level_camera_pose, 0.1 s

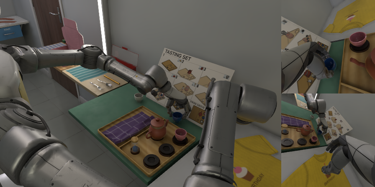R 243 488 530, 0 100 2, 8 -2 100, 60, tips 12 13 134, 26 88 136, 7 89 135, -11 43 71. L 164 654 862, 2 100 0, -98 2 18, 42, tips 14 -21 134, 26 -79 135, 6 -79 135, -11 -44 63. Base. Camera 698, -1 52 85, 100 2 0
R561622383500600502508498600060t500500500i500500500m500500500r500500500 L541664465502600500402502518042t500500500i500500500m500500500r500500500 B500500500

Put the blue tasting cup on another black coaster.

R561622382 L540656463502600500402502518027t500491499i500504500m500503499r500499498
